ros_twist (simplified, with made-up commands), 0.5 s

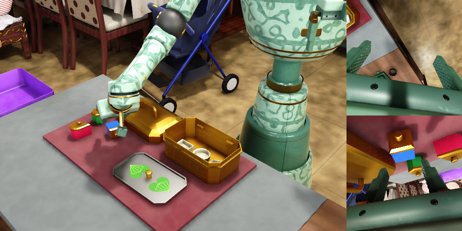R 221 -591 79, -59 -25 -77, 38 -93 1, 57. L 348 -22 356, 0 0 -100, 0 100 0, 110. Base. Camera 1198 -446 750, -82 3 -57, 4 100 -1

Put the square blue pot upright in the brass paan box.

right_twist: {linear: {x: -0.007, y: -0.005, z: -0.052}, angular: {x: 0.02, y: 0.03, z: -0.01}}
right_gripper: {position: 0.057}
left_twist: {linear: {x: 0.000, y: 0.000, z: 0.000}, angular: {x: 0.00, y: 0.00, z: 0.00}}
left_gripper: {position: 0.110}
cmd_vel: {linear: {x: 0.000, y: 0.000}, angular: {z: 0.000}}
